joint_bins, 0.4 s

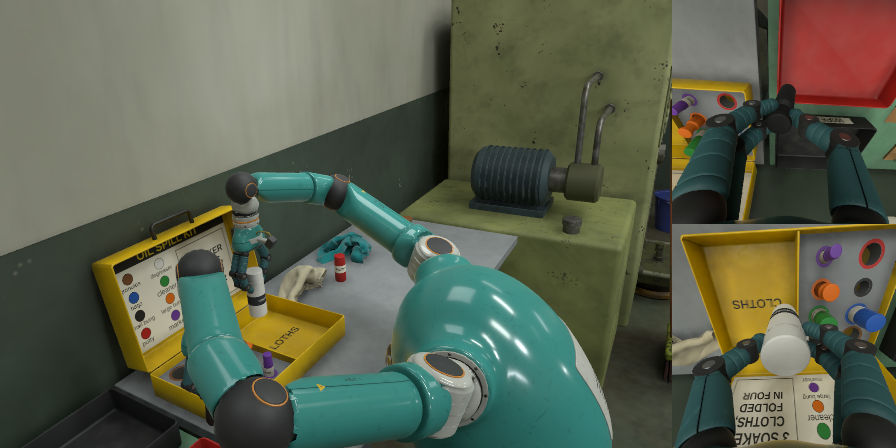R joints 131 65 -73 92 112 -105 -9, 507 -164 1064, 0 0 -100, 37 93 0, 35, tips 0 -26 145, 12 27 147, -12 25 146. L joints 136 80 -80 109 -67 94 129, 470 203 1049, 10 -4 -99, 37 93 0, 7, tips 0 12 145, 12 -14 146, -12 -9 147. Torso joints 384. Base. Camera 86 903 1643, 18 -91 -37, -98 -17 -6

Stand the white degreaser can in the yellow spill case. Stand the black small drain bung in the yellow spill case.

127 102 125 84 115 125 108 42 128 128 128 128 128 128 128 128 128 128 128 128 128 128 128 128 0 128 128 128 128 128 128 128 128 128 128 128 128 128
